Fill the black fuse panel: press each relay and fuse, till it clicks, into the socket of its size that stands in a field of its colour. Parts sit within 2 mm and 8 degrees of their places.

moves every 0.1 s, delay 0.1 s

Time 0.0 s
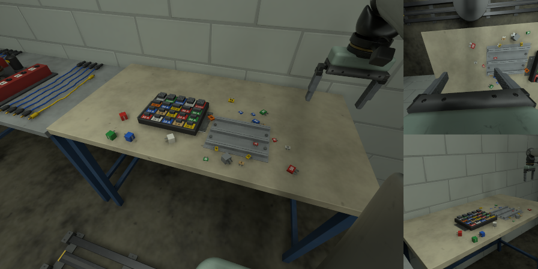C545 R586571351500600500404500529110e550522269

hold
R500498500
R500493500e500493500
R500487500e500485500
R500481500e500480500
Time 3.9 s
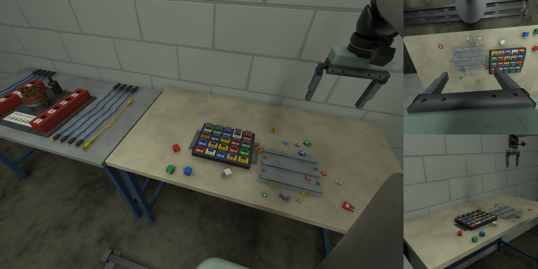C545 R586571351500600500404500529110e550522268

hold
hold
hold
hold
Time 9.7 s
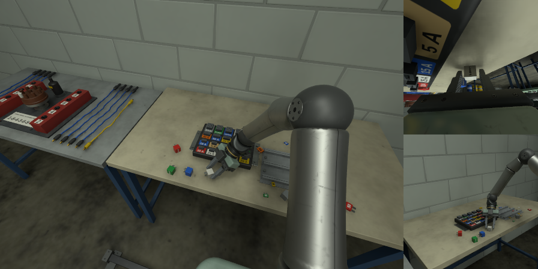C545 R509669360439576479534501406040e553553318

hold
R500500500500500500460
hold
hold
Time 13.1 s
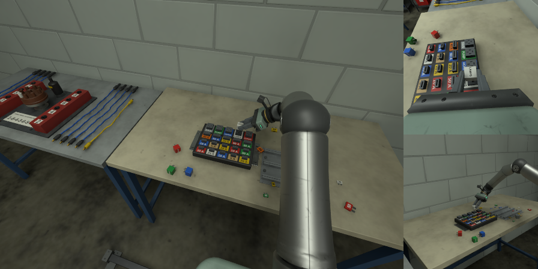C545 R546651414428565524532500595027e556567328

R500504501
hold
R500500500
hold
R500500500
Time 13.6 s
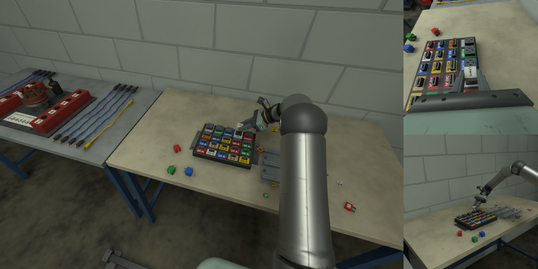C545 R547653415427565523530500595027e557570329

R500502501499500501500
R500503501
hold
R500502500
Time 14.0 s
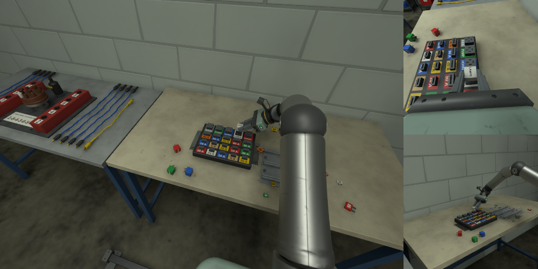C545 R546654415427564522530501595027e557571330

R500503500
R500504500
R500504500
hold
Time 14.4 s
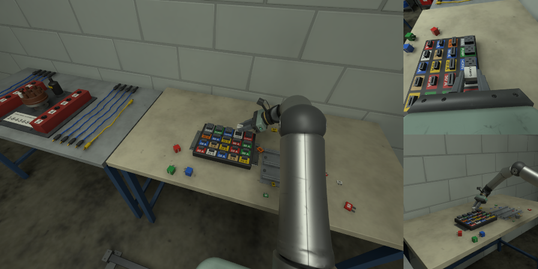C545 R547655415427564523530501595027e558572330

hold
R500503500
R500509500
R500515500
R500518500
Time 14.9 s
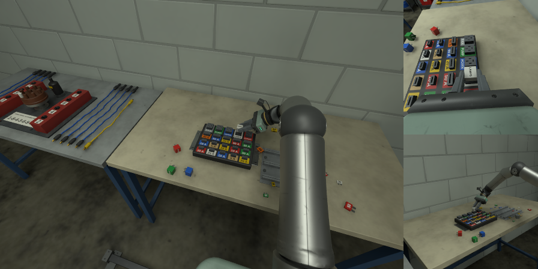C545 R547656415426564523530500595027e558573331

R500521500
hold
R500517501
R499508501
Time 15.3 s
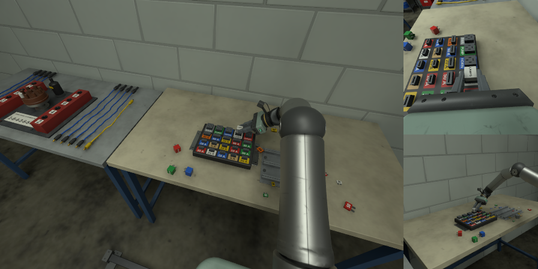C545 R547657416426563523530499596027e559574332

R499500501
R499498501
hold
hold
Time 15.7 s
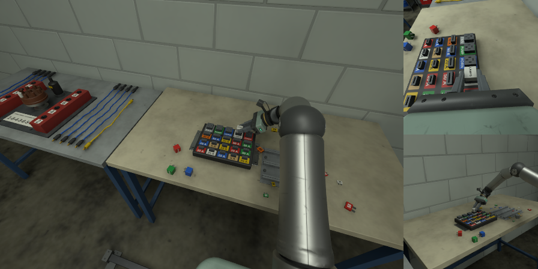C545 R547657415427565522530501595027e558573331

R500498500501500500510
R500499500
hold
hold
hold
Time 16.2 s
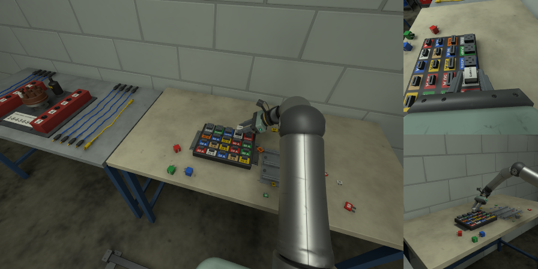C545 R547657415427564523530500595037e558573331

hold
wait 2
R500492500
R500483500
R502472496499501498500
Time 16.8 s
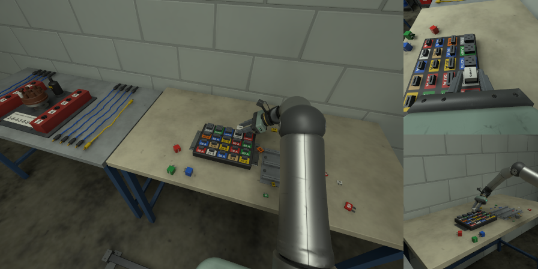C545 R547655415427564523530500595037e558572330

R505464490498503495503
R511463475495506487500
R519469459492509479500
R523479448489512475500
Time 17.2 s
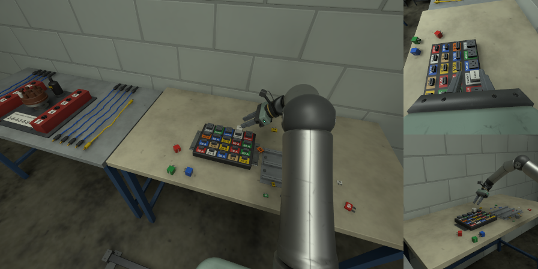C545 R549641409435572524535501594040e553558322

R526491444487513473500
R526499443485513473500
R526503442483513473500
R526507443482513474500e462491481
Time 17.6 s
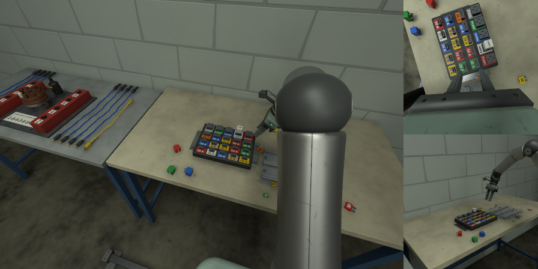C545 R560636386471594517552500585040e538540305

R525511444481513475500e453504493
R524514445480513476500e445518506
R524516446479513477500e440533516
R523520448478513479500e440549525
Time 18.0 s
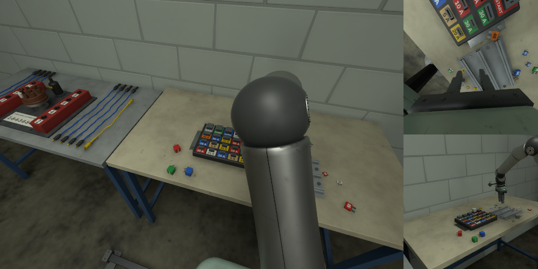C545 R571640361508599492568500573040e519540301

R522524451478512481500e444563531
R519529458481510484500e453572533
R514532467485508488500e464572529
R509529480490505493500e481553520
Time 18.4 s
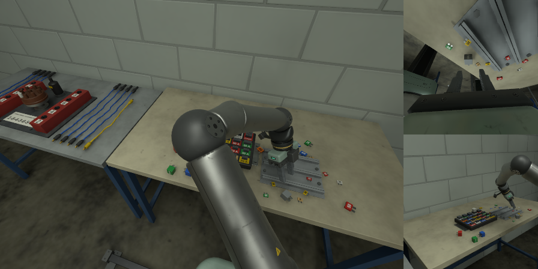C545 R580650340530586459580500559040e496565313

R505524490495502497500e494530512
R502514496e498512505
Re499503501
hold
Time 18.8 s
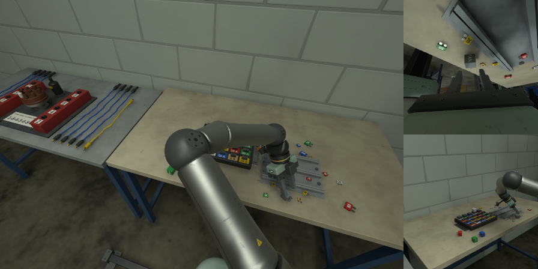C545 R582660334533580450583500556040e491580319

hold
R500502500493499495500
R501505500488498491500e487537506
R500514501492499494500e488540506
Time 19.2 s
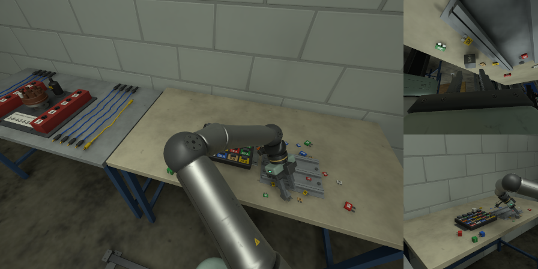C545 R582661334539573444582500557040e488588320

R500520500497500498500e495528505
R500519500e499515503
R500513500e500508502
R500508500
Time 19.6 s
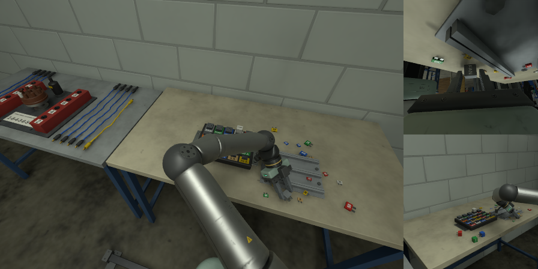C545 R582668334541570442582500557040e487596321

R500504500
R500502500
hold
R500500500500500500460
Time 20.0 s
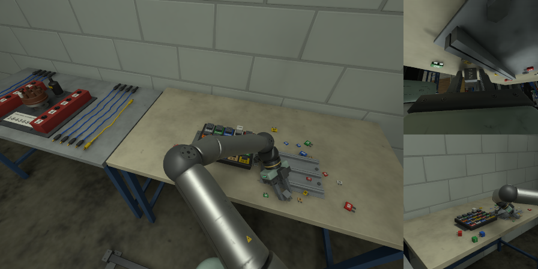C545 R582670334540571442582500557040e487597322

hold
hold
hold
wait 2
R500492500
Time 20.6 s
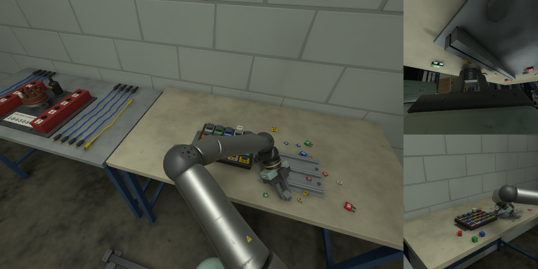C545 R582670334540571442582500557027e487597322

R500483501501499500500
R496473505502498502500
R490467512504498504500
R481466525509495507500
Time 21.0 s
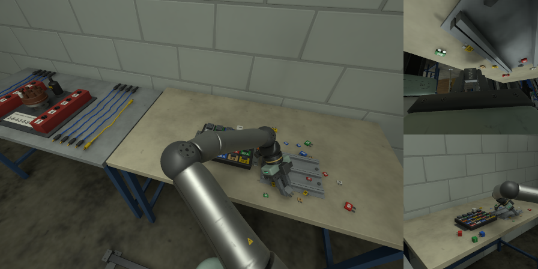C545 R581661336540573444581500559027e487592320

R472471535514493511500e499460481
R467478542516492513500e502462482
R465484546517491515500e506465484
R464489547517490516500
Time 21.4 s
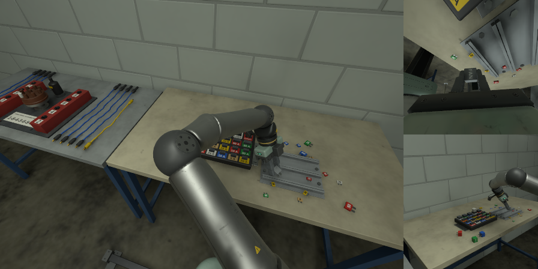C545 R569650352531588465574500567027e487576313

R463492547516490517500
R463495548516490518500
R463496548516490519500
R462497548515490520500e522486505
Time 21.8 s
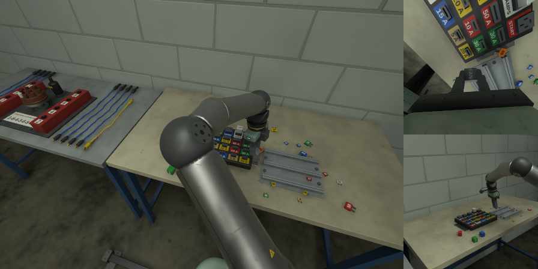C545 R552646373510599492563500578027e493563309

R462499549514491520500
R462501549513491520500
R462501549513490521500
R461502549512490522500
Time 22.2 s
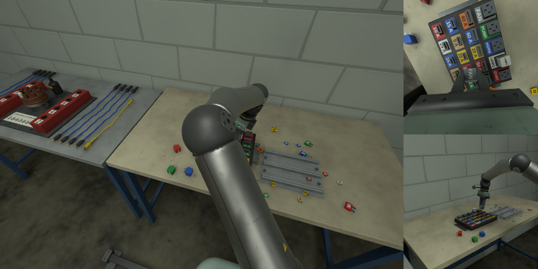C545 R536645394480597511551500586027e503559313

R461503549511490522500e526519526
R462506548510491522500
R464508546509491521500
R471510538507493518500
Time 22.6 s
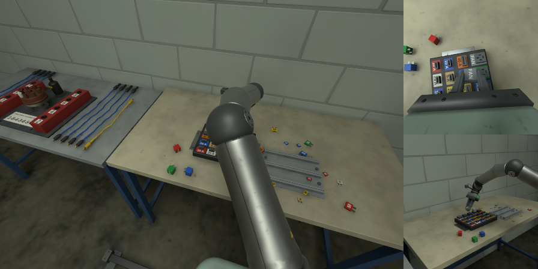C545 R517647418445581521535500594027e518570326

R478513528505495514500
R487514517503497509500
R495514508
R499509502
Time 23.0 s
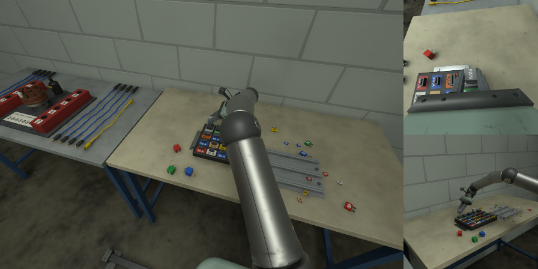C545 R510651426433572521530500595027e523578332

R500504500500500501500
hold
hold
R499502499
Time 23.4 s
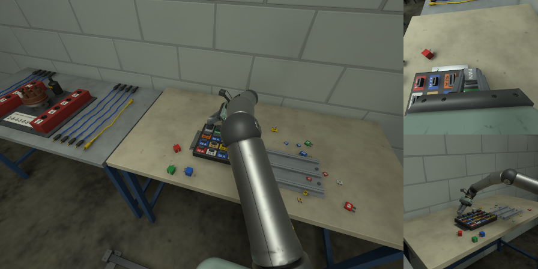C545 R510653427433571521530500595027e524580333

R499503499500500499500
R500503500
R500502500
R500503500
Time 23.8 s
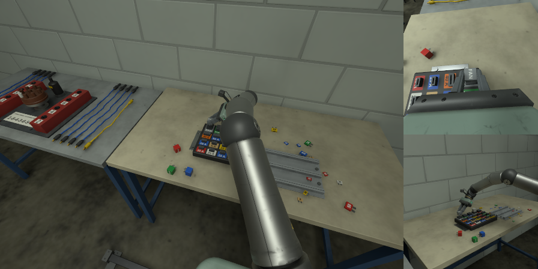C545 R510654427433571521530500595027e523580333

R500503500
R500504500
R500503500
R500503500
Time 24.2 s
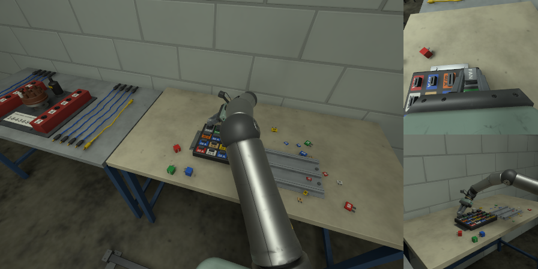C545 R510655427433571521530500595027e523581333

hold
hold
R500509500
R500515500
R501518500
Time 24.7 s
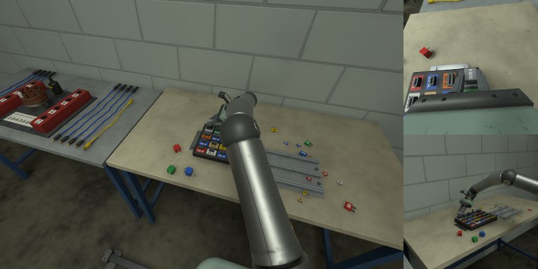C545 R510656427433571522530500595027e524582334

R501521500
R500521500
R500518500
R500508500
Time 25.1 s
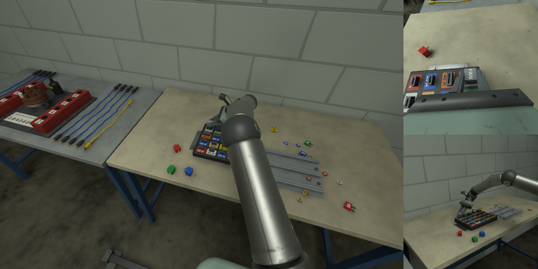C545 R510657427431569522530499595027e524583335

R500499500
R500497500
hold
hold
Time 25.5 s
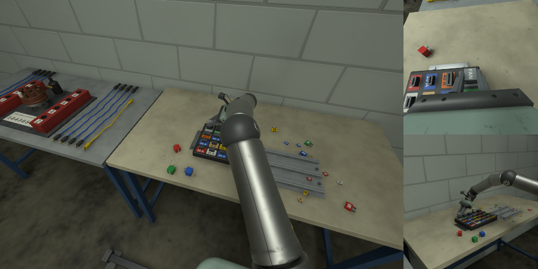C545 R510657426433571521530500595027e524582334

R501498500500500500510
R501500500
hold
hold
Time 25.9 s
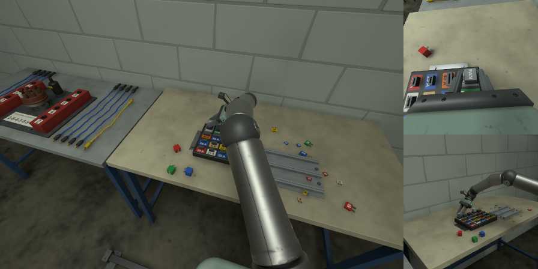C545 R510657427433571521530500595037e524582334

hold
hold
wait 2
R500492500
R501481499
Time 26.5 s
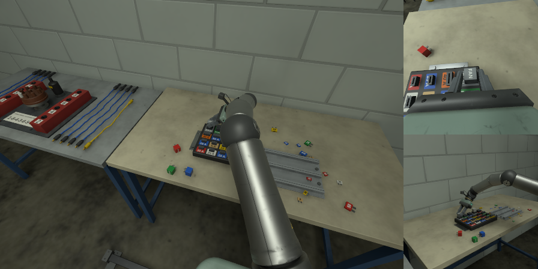C545 R510657427433571521530500595037e524582334

R505470494500503498500
R511464487498506495494
R523465473495513490500e478456470
R536473460493520485500e471452461
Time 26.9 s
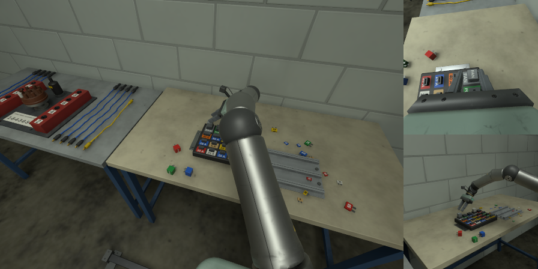C545 R513645424437574523534500594031e522572329

R542482452490523483500e471458459
R545491450487525483500e473470464
R545497450486525483500e474482470
R545500449484525484500e476492477
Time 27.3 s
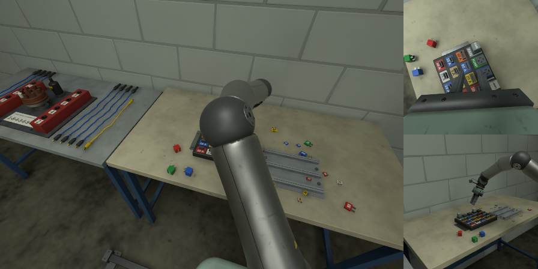C545 R530637404465589528564501577031e510555312

R545503450482525486500e479500487
R545505450481525487500e482507496
R544507450480525489500e487513504
R545509450479525491500e493518512
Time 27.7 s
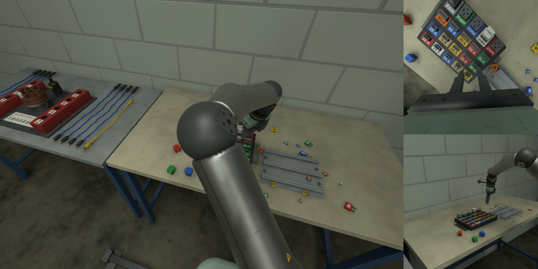C545 R552637379495599509590501543031e500555307

R545510451479525493500e501520520
R543512452479525495500e509522525
R543515453478525497500e518525530
R543517453478524499500e526528534
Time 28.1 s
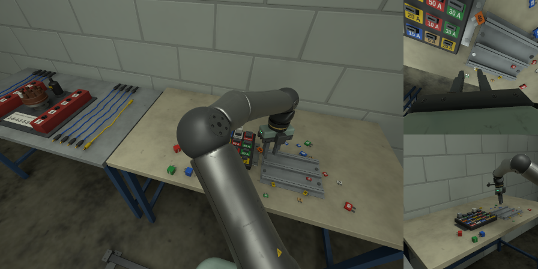C545 R571642358501598478600500506031e504563317

R542520455479523502500e534529535
R540524457481522503500e541531534
R535528463483520504500e542532530
R528530469487516504500e540532525
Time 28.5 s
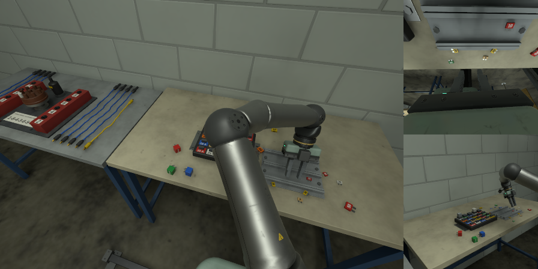C545 R586650340488588454597500475031e516573328

R518529480492510503500
R509524491496505501500
R503514497498502500500
hold
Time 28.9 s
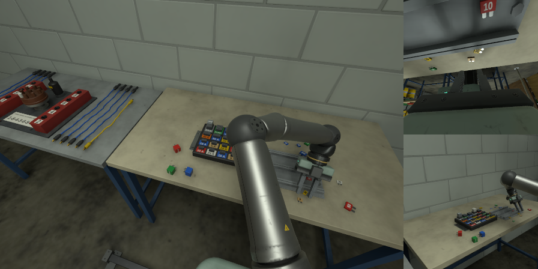C545 R595662331475580445591500459031e529584336

hold
hold
R501508500494499503500
R501516500488498506500
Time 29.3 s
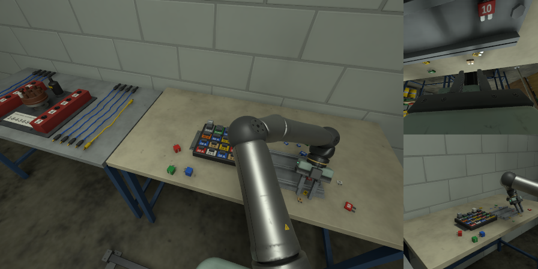C545 R595664331475579444591500458031e529585336

R501516500490498504500
R500511499
R499507500
R500505501
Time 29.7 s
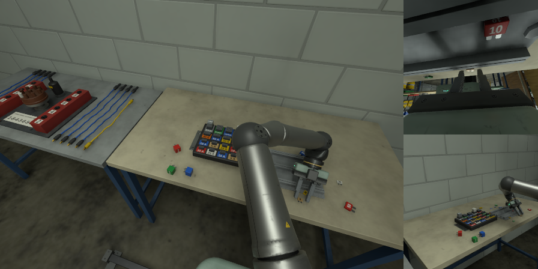C545 R596670330472571435592500460031e533593339

R500502500
hold
R500501500500500500469
hold
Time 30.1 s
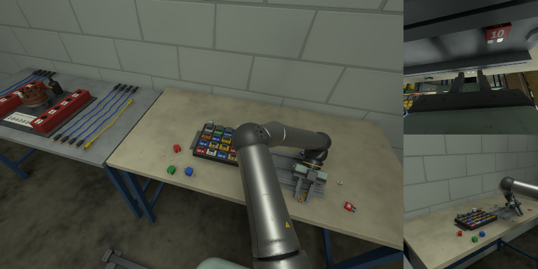C545 R595670330472571435592500460031e534594339

hold
hold
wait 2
R500493500501500500500
R499483500
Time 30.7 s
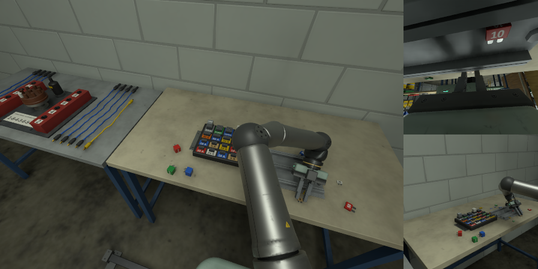C545 R595669330472571435592500460018e533593339

R495472503504500499500e488480493
R487465509508500497500e478471488
R473466519517499493500e460459478
R461472528526498489500e444453466
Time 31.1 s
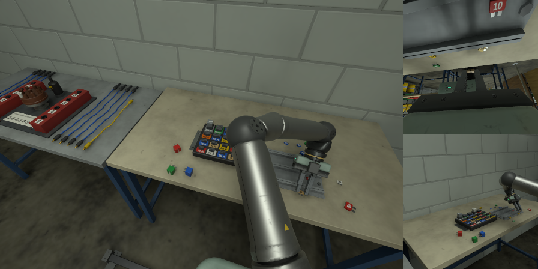C545 R589656335477581447592501461018e523580333

R454479533531498487500e437456457
R453487535532498487500e438464451
R452493537533498488500e441473447
R452496537533498488500e444483445
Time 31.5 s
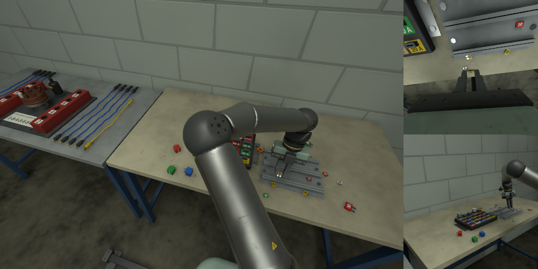C545 R571650348494599485593500464018e502567318

R453498538533497488500e448491445
R453501538534497488500e453499447
R453503537533498489500e458507451
R456505535531498489500e461519460
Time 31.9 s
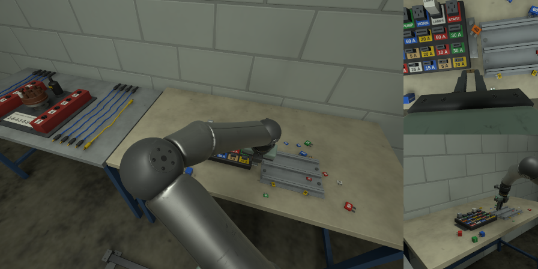C545 R550649365512593535595500468018e479562295

R464510530527498491500e463532472
R472513523521499493500e467543483
R484514513512499496500
R493514506505499498500
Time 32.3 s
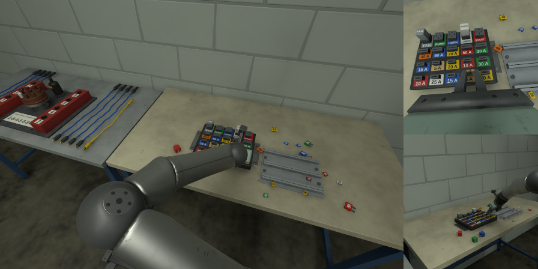C545 R536654377521573565595500469018e464575281

R499509502
R499504501
hold
hold
R500501500
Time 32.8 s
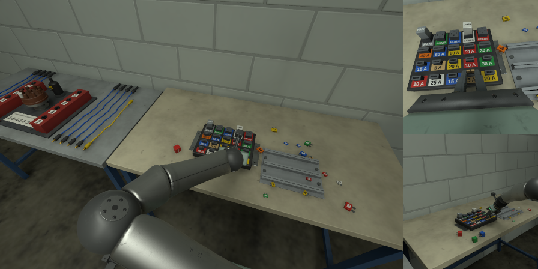C545 R535657378522571567595500470018e460582281

R500502500500499501500
R500503500
R500504500
R500503500
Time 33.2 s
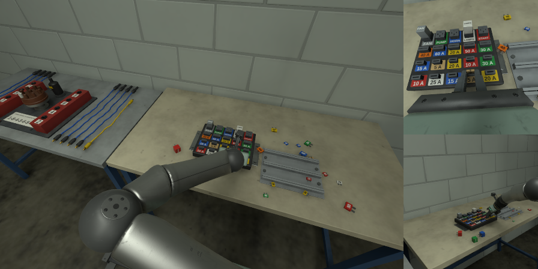C545 R535657378520571567596501470018e460583282

R500503500
R500509500
R500515500
R500515500
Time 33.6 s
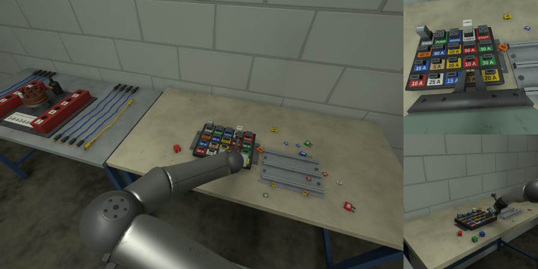C545 R535659378521570569595501470018e460584282

R500511500498500500500
R500504500
R500498500
R500497500
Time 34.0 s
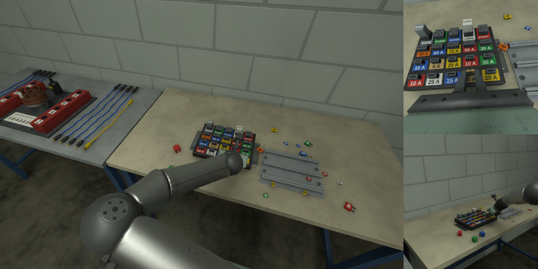C545 R535659378521570568595501470018e460585282

hold
hold
R500498500501500500510
R500499500501500500509
